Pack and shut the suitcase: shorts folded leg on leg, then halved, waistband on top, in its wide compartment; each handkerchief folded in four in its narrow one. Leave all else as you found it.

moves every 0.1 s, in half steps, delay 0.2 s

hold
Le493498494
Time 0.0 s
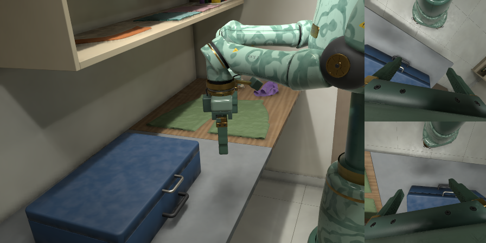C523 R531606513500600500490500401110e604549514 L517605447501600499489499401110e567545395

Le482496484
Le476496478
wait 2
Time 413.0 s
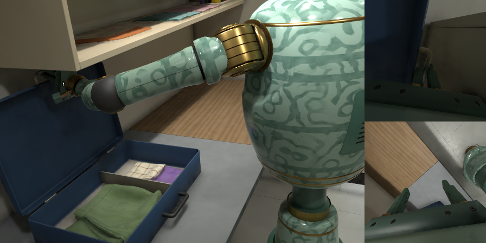C523 R585611588476593529550537422080e671553576 L375568534414465537532406486010e450568449

L539490484504502509500
L539492484505504506500
L539494484504504505500
L539494484
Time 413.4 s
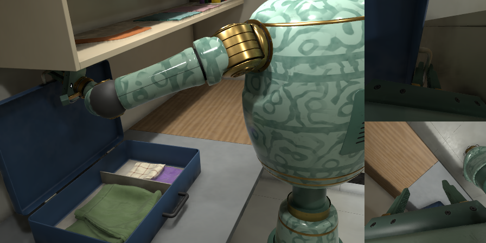C523 R585611588476593529550537422080e671553576 L383566530417457536539410483010e451570444

L539496484503502501500
L537496485
L537498485
L533498486
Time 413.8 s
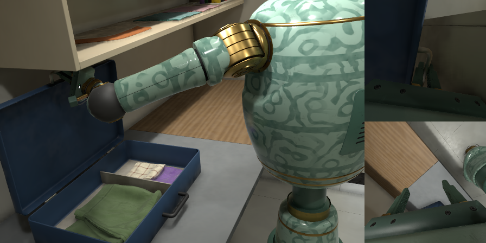C523 R585611588476593529550537422080e671553576 L391566527418455535541411482010e451570439

L530498488
L519498493
hold
hold
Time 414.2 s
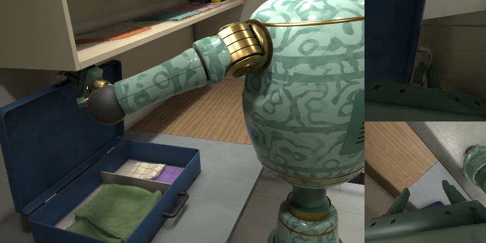C523 R585611588476593529550537422080e671553576 L398566524418455535541411482010e451570436

L502496499
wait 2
L513498494499502498500
L524502491
L535504486500502496500e499490485
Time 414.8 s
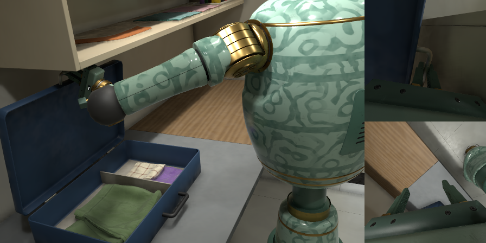C523 R585611589476593529550537422080e671553576 L399567524418456536541410482010e451569435

L541506483
L542506482500504496500
L544508481499504494500
L546510480499502494500
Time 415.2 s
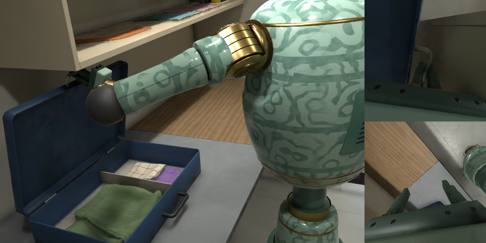C523 R585611588476593529550537422080e671553576 L408568520417459536538409483010e452568432

L548512480499502494500
L548514480498502492500
L548516480498502492500
L549516481499502494500
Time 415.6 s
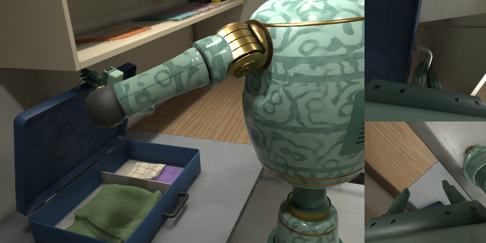C523 R585611589476593529550537422080e671553576 L416571516415463537534407485010e452568428

L551518480499502494500
L549520481498504492500
L549520481498504492500
L548522480500502491500
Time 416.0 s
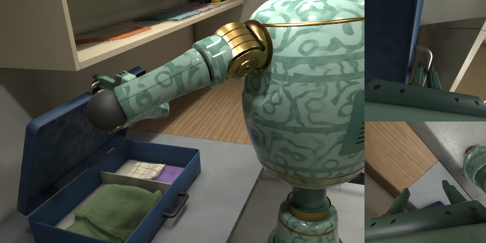C523 R585611588476593529550537422080e671553576 L427576511413469538528405488010e454570425

L546522480500502491500
L546524480498502492500
L546524480498502492500
L546526480498502492500e506514499
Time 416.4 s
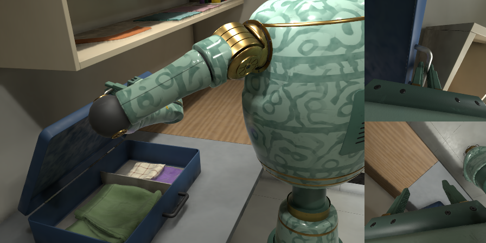C523 R585611589476593529550537422080e671553576 L435582507411475539523403490010e455573424

L546528480501502493500e507516501
L546528480501502493500
L546530480498502492500
L544530481498502492500
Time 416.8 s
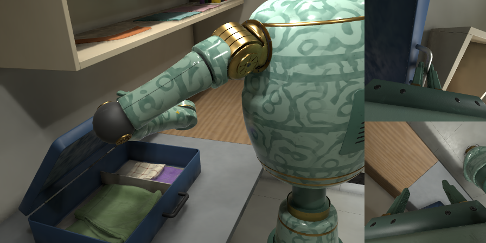C523 R585611589476593529550537422080e671553576 L444589504410480539518402492011e457577424

L542530482498502492500
L539530484501502493500
L537528485501502493500
L533526485499502494500
